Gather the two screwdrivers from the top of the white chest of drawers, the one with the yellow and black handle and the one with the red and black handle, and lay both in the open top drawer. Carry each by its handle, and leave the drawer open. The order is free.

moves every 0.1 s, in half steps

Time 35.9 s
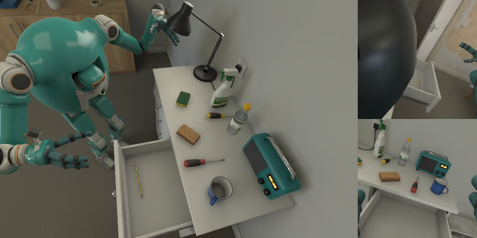C554 R438632314595514527531460413126t500425646i512574647m488574647e345684323 L493619464521512403411461476126t500575645i512426647m488426647e450680527

Lt500499500i500501500m500501500
L489504505501500502500t500491500i500509500m500509500
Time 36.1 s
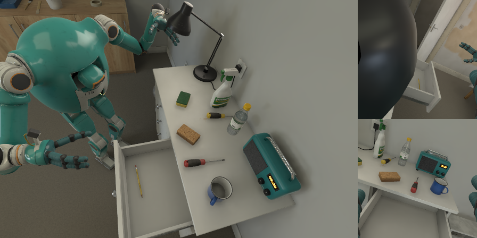C554 R438632313595514527531460413126t500425646i512574647m488574647e345684323 L493619464521512403411461476126t500574646i512427647m488427647e450680527

L474512515505498504500t500488500i500512500m500512500
L455524526509500506500t500489500i500511500m500511500
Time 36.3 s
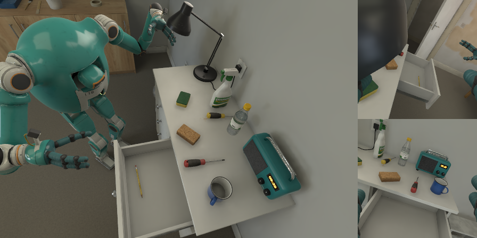C554 R438632314595514527531460413126t500425646i512574647m488574647e345684323 L490621466521515403412460475112t500565646i512436647m488436647e448681528

L444536534511502505500t500492500i500511500m500511500
L448556527509506496500t500493500i500511500m500511500
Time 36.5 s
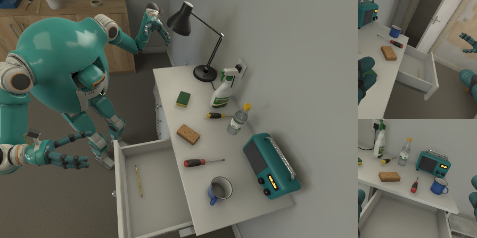C554 R438632314595514527531460413126t500425646i512574647m488574647e345684323 L483626470520519404412460474102t500561646i512442647m488442647e442682530

L464578511504514485500t500494500i500511500m500511500
L488588486500516483500t500494500i500511500m500511500
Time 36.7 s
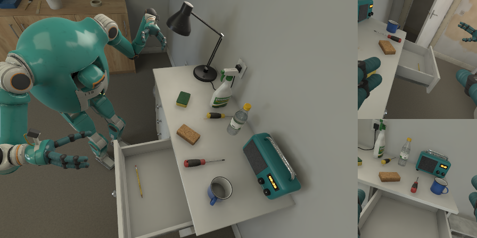C554 R438632314595514527531460413126t500425646i512574647m488574647e345684323 L480635470516518403408466479091t500557646i512449647m488449647e435688526

L515588458500510486500t500494500i500511500m500511500
L529580436499504491500t500493500i500511500m500511500
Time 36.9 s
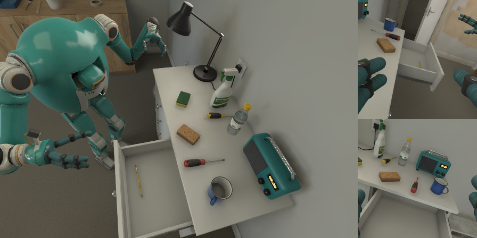C554 R438632314595514527531460413126t500425646i512574647m488574647e345684323 L482645464514517402406471481081t500553646i512455647m488455647e431694517

L531570425t500492500i500511500m500511500
L530562421503496505500t500491500i500511500m500511500
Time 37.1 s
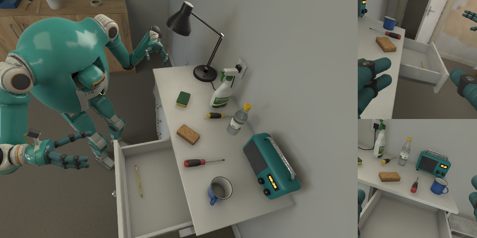C554 R438632314595514527531460413126t500425646i512574647m488574647e345684323 L486652456514516402406470482070t500548646i512462647m488462647e428698509

L528558415505494511500t500491500i500505500m500505500e492522435
L525552410506492515500t500491500i500505500m500505500e496518435
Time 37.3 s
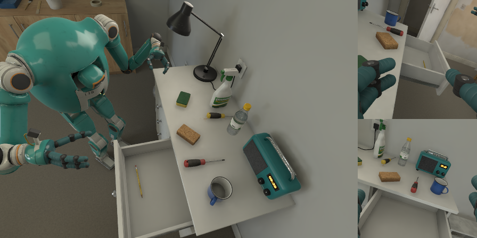C554 R438632314595514527531460413126t500425646i512574647m488574647e345684323 L488659446515519403408466479061t500543646i512465647m488465647e427701502

L525546407507488517500t500491500e497514439
L523540404509486520500t500497499i500505499m500505499e501510441
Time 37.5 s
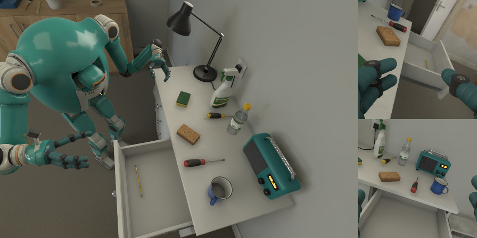C554 R438632314595514527531460413126t500425646i512574647m488574647e345684323 L491664435518523404412461474054t500538646i512467647m488467647e427703495

L519534401510486525500t500486497i500512497m500512497e509506440
L518530400512484528500t500496499i500503499m500503499e516502435
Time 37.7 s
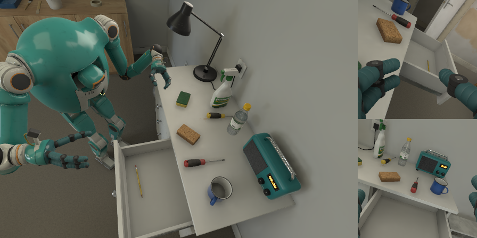C554 R438632314595514527531460413126t500425646i512574647m488574647e345684323 L493668424520528406417454469042t500532645i512473645m488473645e428703488

L518526400513484530500t500487498i500507499m500507499e524498432
L518518400514484531500t500503501i500494501m500494501e531494429
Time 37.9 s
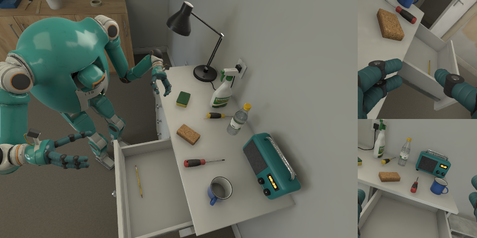C554 R438632314595514527531460413126t500425646i512574647m488574647e345684323 L495671413521535409425446462036t500528644i512475645m488475645e430703480

L517514403514482531500t500503501i500494501m500494501e538488425
L518508410516482530500e541484425
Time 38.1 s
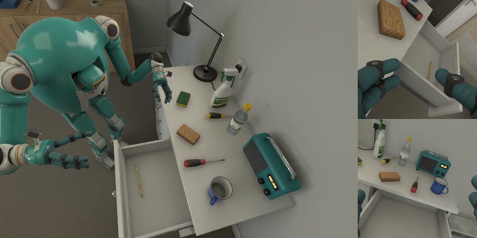C554 R438632314595514527531461413126t500425646i512574647m488574647e345684323 L497673402522543413434440454045t500532645i512470646m488470646e434702472

L517502415518484529500e551476433
L520496420519484528500e570468454
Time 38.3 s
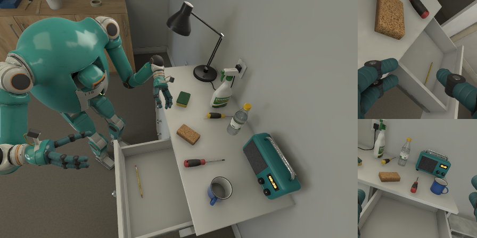C554 R438632314595514527531460413126t500425646i512574647m488574647e345684323 L499673393522551417444437446047t500533645i512468646m488468646e439700464

L525496427521484527500e584462471
L531494437523482526500e595452475
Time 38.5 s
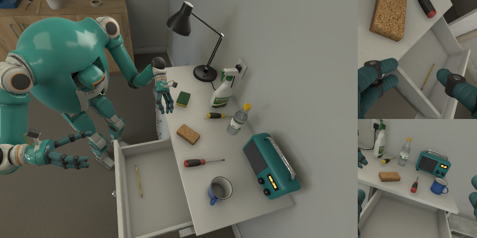C554 R438632314595514527531460413126t500425646i512574647m488574647e345684323 L502672385521561423454437438047t500533645i512468646m488468646e448695461

L539490444525482522500e597440474
L548488454527482518500e596430477
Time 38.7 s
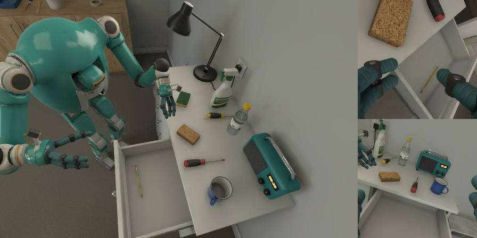C554 R438632314595514527531460413126t500425646i512574647m488574647e345684323 L506671379521570431464440428048t500533645i512468646m488468646e459689458

L558486467529482514500e595420483
L565490482530482511500e590416489
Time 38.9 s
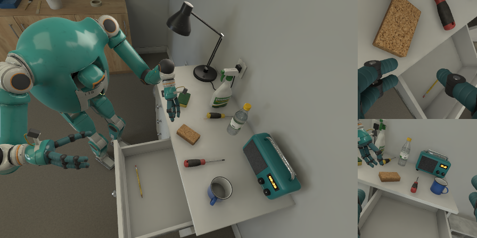C554 R438632314595514527531460413126t500425646i512574647m488574647e345684323 L513670376522578441472448420048t500533645i512468646m488468646e470680456

L573492493532484507500e581410495
L579496506533484502500e573408503
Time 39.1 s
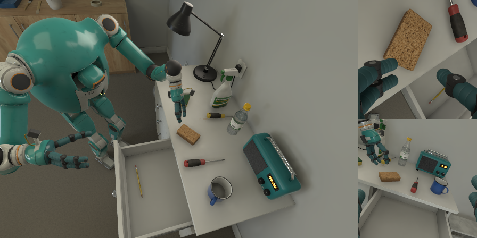C554 R438632314595514527531460413126t500425646i512574647m488574647e345684323 L522670376523585453478458412048t500533645i512468646m488468646e479670455

L585496517532482497500e567404509
L586504525533482494500e558406513
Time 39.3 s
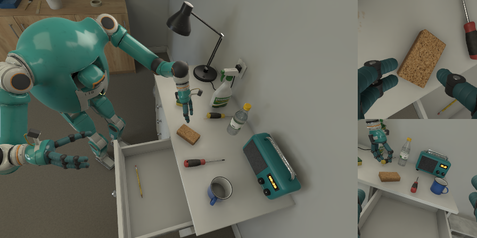C554 R438632314595514527531461413126t500425646i512574647m488574647e345684323 L531670379528590466484469406048t500533645i512468646m488468646e486660456

L588506532531484493500e546408510
L591510539532484490500e533414502
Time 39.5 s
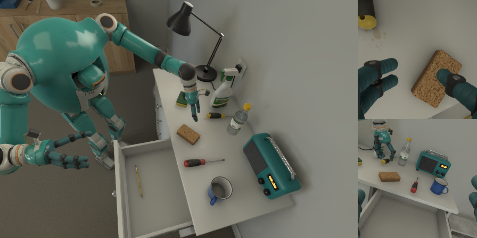C554 R438632314595514527531460413126t500425646i512574647m488574647e345684323 L541671383532592479490482402048t500533645i512468646m488468646e492649457

L593512543531484488500
L585514538528484491500
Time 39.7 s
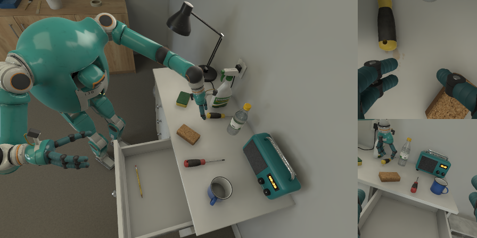C554 R438632314595514527531460413126t500425646i512574647m488574647e345684323 L552672388536593492495494400048t500533645i512468646m488468646e494641455

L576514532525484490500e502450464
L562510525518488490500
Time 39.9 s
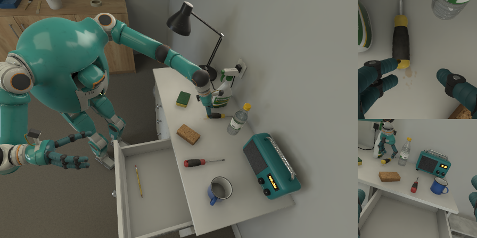C554 R438632313595514527531461413126t500425646i512574647m488574647e345684323 L560674392540592503501502400048t500533645i512468646m488468646e494636451

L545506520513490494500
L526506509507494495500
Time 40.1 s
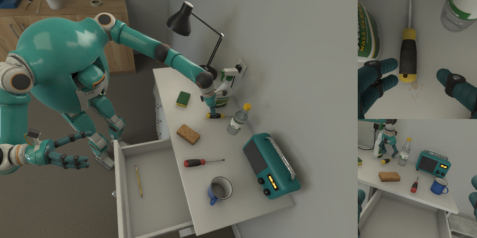C554 R438632314595514527531460413126t500425646i512574647m488574647e345684323 L563674394541591507504506400048t500533645i512468646m488468646e493632447

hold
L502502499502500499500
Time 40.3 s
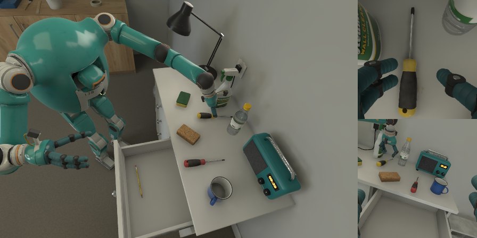C554 R438632314595514527531460413126t500425646i512574647m488574647e345684323 L565674394542591508505507400048t500533645i512468646m488468646e493632446

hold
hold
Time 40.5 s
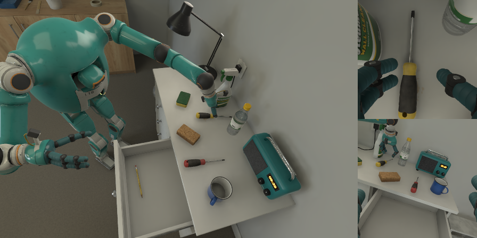C554 R438632314595514527531460413126t500425646i512574647m488574647e345684323 L565674394542590509505507400048t500533645i512468646m488468646e493632446

hold
hold
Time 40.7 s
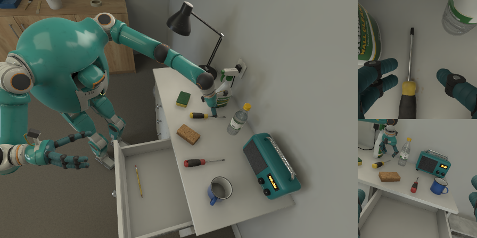C554 R438632314595514527531460413126t500425646i512574647m488574647e345684323 L565674394542590509505507400048t500533645i512468646m488468646e493632446

L469504504497500502500
L439510511496500505500
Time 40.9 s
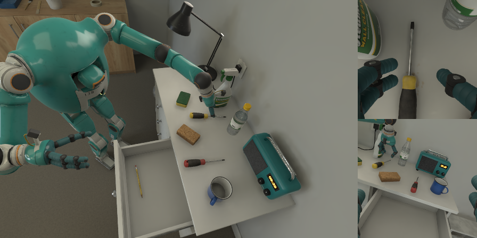C554 R438632313595514527531461413126t500425646i512574647m488574647e345684323 L560675395541591507505506400048t500533645i512468646m488468646e493634449

L421526516497500507500e514538569
L415538515496500508500e507540563
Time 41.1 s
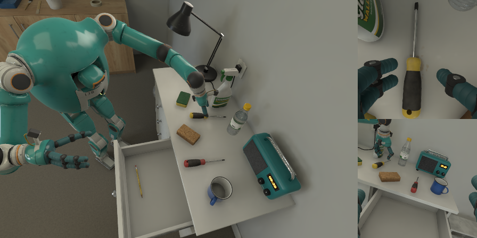C554 R438632314595514527531460413126t500425646i512574647m488574647e345684323 L551678396539592506505505400048t500533645i512468646m488468646e495638456

L438554512496500508500
L473556507
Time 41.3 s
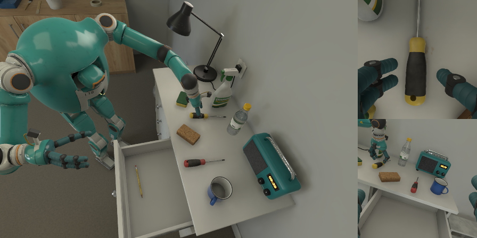C554 R438632314595514527531460413126t500425646i512574647m488574647e345684323 L546684397537593505505503400048t500533645i512468646m488468646e495643461

L492548503
L498534501
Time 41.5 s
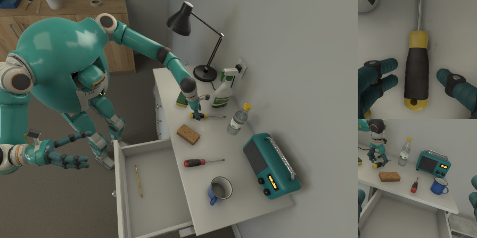C554 R438632314595514527531460413126t500425646i512574647m488574647e345684323 L545689398537593505505503400048t500533645i512468646m488468646e494646462

L500516500
hold
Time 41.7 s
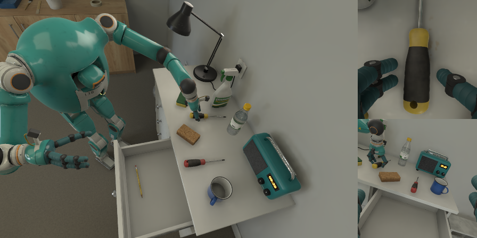C554 R438632314595514527531460413126t500425646i512574647m488574647e345684323 L545690398537593505505503400048t500533645i512468646m488468646e494647462

L500500500
hold
Lt500496500i500504500m500504500
Lt500495500
